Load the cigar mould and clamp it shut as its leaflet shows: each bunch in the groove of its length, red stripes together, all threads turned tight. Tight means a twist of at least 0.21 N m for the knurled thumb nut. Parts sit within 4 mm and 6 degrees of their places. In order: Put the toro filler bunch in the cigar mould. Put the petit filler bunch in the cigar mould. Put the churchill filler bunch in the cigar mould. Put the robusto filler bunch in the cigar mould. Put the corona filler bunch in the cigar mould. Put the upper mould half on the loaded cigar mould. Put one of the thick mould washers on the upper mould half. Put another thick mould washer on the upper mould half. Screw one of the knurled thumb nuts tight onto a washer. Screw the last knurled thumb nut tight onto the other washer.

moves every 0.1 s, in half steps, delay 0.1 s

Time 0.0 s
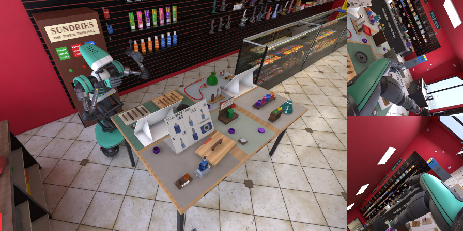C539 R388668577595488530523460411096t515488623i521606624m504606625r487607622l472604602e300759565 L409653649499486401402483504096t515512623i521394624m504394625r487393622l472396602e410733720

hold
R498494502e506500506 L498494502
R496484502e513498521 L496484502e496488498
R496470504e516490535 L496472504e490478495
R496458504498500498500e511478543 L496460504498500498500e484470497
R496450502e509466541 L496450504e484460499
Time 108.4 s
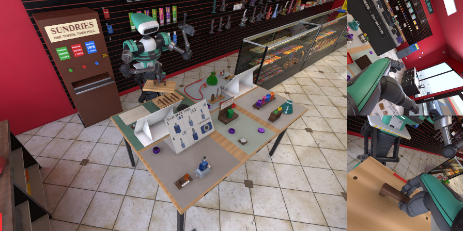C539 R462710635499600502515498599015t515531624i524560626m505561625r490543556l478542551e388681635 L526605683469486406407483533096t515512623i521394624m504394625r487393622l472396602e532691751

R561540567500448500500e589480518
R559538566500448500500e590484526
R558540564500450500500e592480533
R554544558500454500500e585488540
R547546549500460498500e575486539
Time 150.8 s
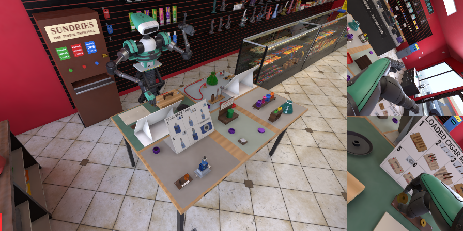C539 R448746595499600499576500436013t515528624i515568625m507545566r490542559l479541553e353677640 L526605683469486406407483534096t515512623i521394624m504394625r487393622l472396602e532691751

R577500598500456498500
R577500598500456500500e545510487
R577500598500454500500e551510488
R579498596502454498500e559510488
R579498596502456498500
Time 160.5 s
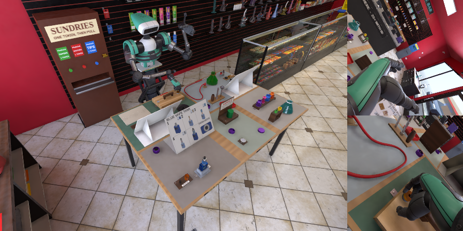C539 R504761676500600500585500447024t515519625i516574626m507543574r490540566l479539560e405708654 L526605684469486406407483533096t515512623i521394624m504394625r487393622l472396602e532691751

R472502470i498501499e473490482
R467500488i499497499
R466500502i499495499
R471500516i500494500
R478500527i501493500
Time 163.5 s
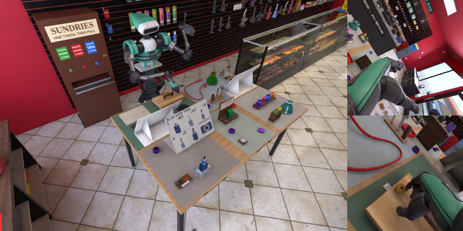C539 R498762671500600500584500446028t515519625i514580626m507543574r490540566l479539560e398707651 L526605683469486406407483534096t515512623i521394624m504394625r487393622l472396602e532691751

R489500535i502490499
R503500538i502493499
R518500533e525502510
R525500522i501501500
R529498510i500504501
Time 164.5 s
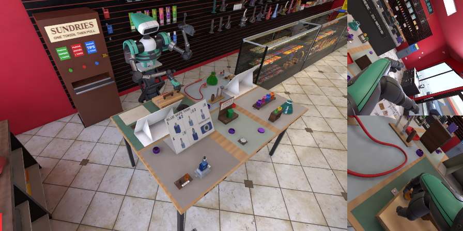C539 R504762678500600500585500447023t515519625i516571625m507543574r490540566l479539560e405708654 L526605683469486406407483534096t515512623i521394624m504394625r487393622l472396602e532691751

R483500463i498505500
R472502470
R467502488i499497499
R466500504i500495499
R471498516i500495499
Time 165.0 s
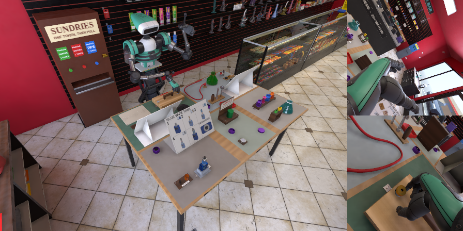C539 R499762671500600500585500447028t515519625i514580626m507543574r490540566l479539560e400707652 L525605683468486406407483534096t515512623i521394624m504394625r487393622l472396602e532691751

R478500527i501492500e490500497
R490500533i502491500
R503498538i502491500
R517500539i502494499
R526500526
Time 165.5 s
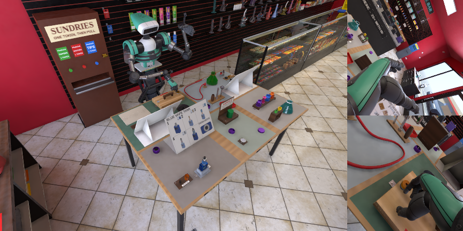C539 R496762677500600500584500446023t515519625i515570625m507543574r490540566l479539560e398708652 L525605683469486406407483534096t515512623i521394624m504394625r487393622l472396602e532691751

R531500510i500502500
R530500496i500504501
R525500484
R518498475i499504501
R508498469i499505501
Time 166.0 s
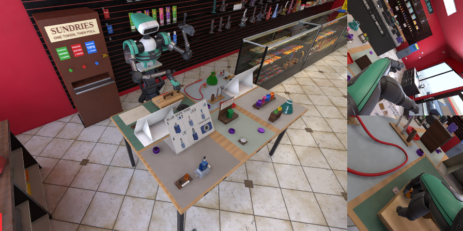C539 R503762678500600500585500447023t515519625i516571625m507543574r490540566l479539560e404709655 L526605683469486406407483534096t515512623i521394624m504394625r487393622l472396602e532691751

R499500464i498505500
R485502463i498505500
R472502472
R465500489i498497500
R464500501i499494500e473496488
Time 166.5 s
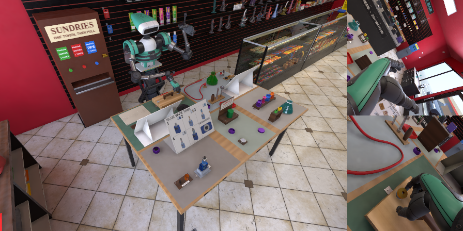C539 R501762671500600500585500447028t515519625i514580626m507543574r490540566l479539560e401707652 L526605683469486406407483534096t515512623i521394624m504394625r487393622l472396602e532691751

R471500516i500494499
R480500527i501491499
R492500533i501494499
R499498538502496500500i502494500
R499492538502482500500i502495500
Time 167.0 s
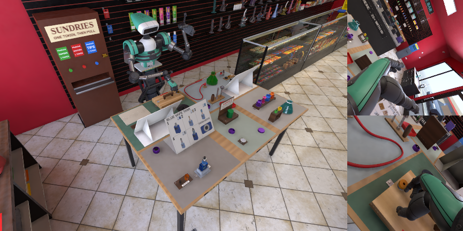C539 R495762675500600500584500445025t515519625i514574625m507543574r490540566l479539560e397708651 L525605683468486406407483534096t515512623i521394624m504394625r487393622l472396602e532691751

R494484524500466500500
R498480504500460500500i500502500
R507480492500458500500
R521486481502458500500e506464474
R536492474502458500500i500501500e518462477
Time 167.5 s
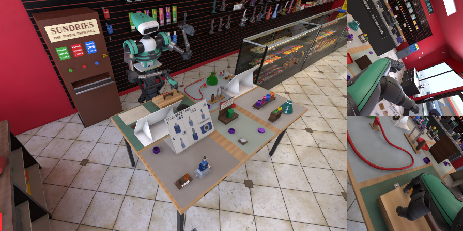C539 R496758678500600500596500473024t515519625i515573625m507543574r490540566l479539560e395704648 L526605683469486406407483534096t515512623i521394624m504394625r487393622l472396602e532691751

R542496469502460500500
R540498473500460500500
R532502478500460498500
R521506485500460498500
R511510491502460498500
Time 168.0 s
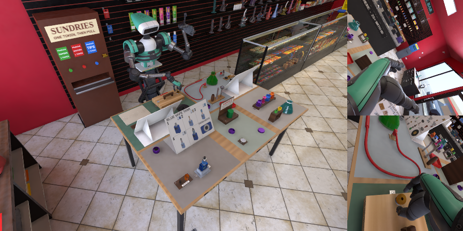C539 R505758672499600500600501509025t515519625i515574625m507543574r490540566l479539560e401696644 L526605683469486406407483533096t515512623i521394624m504394625r487393622l472396602e532691751

R504512496500458498500
R500514500500458500500
R500512500500460500500
R498512500500460500500
R498510500500458500500
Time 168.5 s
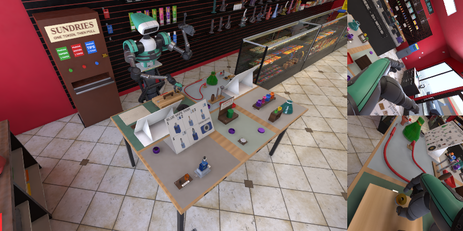C539 R506762671500600500590500543025t515519625i515574625m507543574r490540566l479539560e405693644 L526605683469486406407483534096t515512623i521394624m504394625r487393622l472396602e532691751

R500508500500458500500
R500506502502462500500
R500504502500476500500
R500500500500490500500
hold
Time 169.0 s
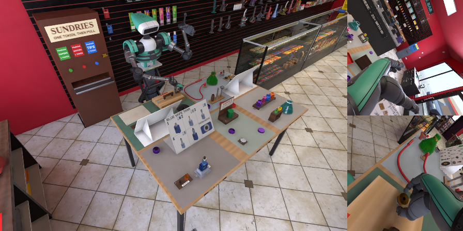C539 R506763671500600500574500568025t515519625i515574625m507543574r490540566l479539560e409695647 L526605683469486406407483534096t515512623i521394624m504394625r487393622l472396602e532691751

Rt501504500i500498500
Rt501509500i500492500
Rt500512500i500489500
Rt500502500i500497500
Rt500509498i501493498m500500499r500500499l500501499
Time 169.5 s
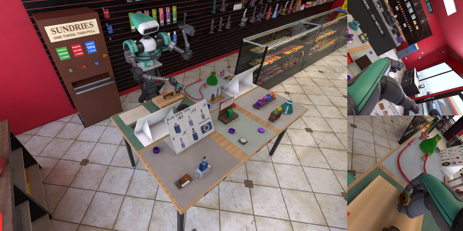C539 R506763671499600500574500568014t515526625i515567626m507543574r490540566l479539560e409695647 L526605683469486406407483534096t515512623i521394624m504394625r487393622l472396602e532691751

Rt502522492i503481493m500500497r500500497l501500498
Rt504534486i505470487l501500497
Ri505470487m500500497r500500497l501500497
Rt504533486i505469486m500500497r500500497
Ri506469487m500500497r500500497l501500498
Rm500500497r500500497l500500498
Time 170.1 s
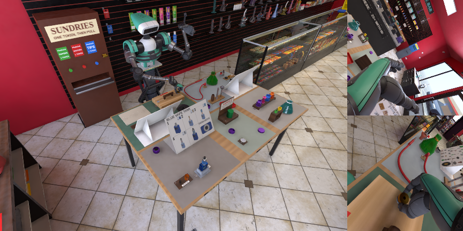C539 R506763671499600500573500568011t515529624i516566625m507543570r490540561l479539556e409695647 L525605683469486406407483534096t515512623i521394624m504394625r487393622l472396602e532691751

Rt505532486m500500497l500500498
Rm500500497r500501497l500500498
R500498500500502500500
R500498500500516500500t505532487m500500497l500501498
R500498500500530500500
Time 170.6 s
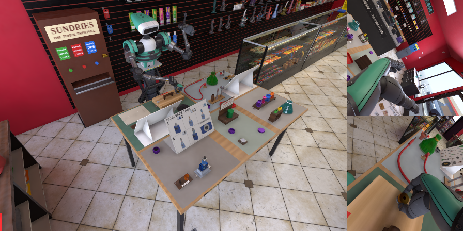C539 R506763671499600500574500567011t514529624i515566625m507543565r490541558l479539553e409695647 L526605683469486406407483534096t515512623i521394624m504394625r487393622l472396602e532691751

R500498500500538500500i506470487m500501498r499501499e481488485
R500498500500540500500
R500498500498542500500t505531487m500501499l500501499
R500498500498542500500r500501499
R502498498500540500500i505471488
